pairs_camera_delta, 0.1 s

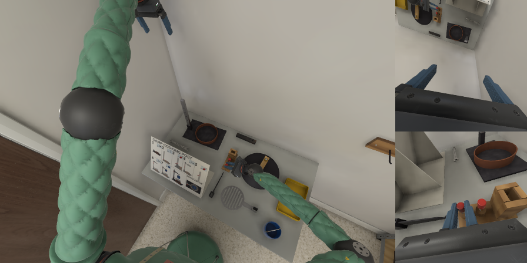R 196 224 1187, -65 -2 76, 49 -78 40, 16. L -165 -421 740, 26 39 89, -88 -28 38, 110. Base. Camera 1222, -11 -50 -86

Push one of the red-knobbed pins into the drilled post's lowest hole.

R: position x=-2 y=-10 z=-17 rotation rx=+0.1 ry=+0.0 rz=+0.0 grip=-16 | L: position x=+0 y=+0 z=+0 | base forward=+0 left=+0 turn_left=+0.0
